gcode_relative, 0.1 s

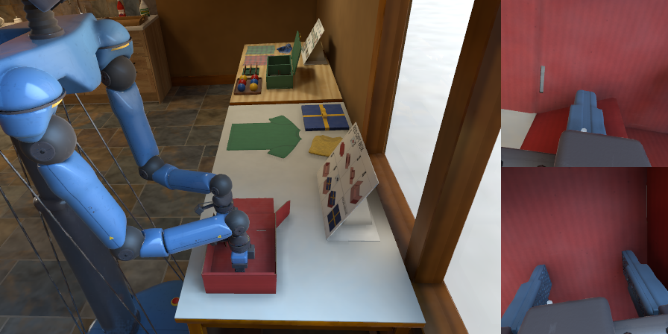R 464 -101 15, 0 0 -100, 0 -100 0, 80. L 399 51 42, 0 1 -100, 1 -100 -1, 0. Base. Camera 593 -882 974, -8 82 -56, 100 5 -6

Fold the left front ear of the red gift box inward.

T1 G91 G1 X0.0 Y0.0 Z0.0 A0.0 B0.0 C0.0 S79.9
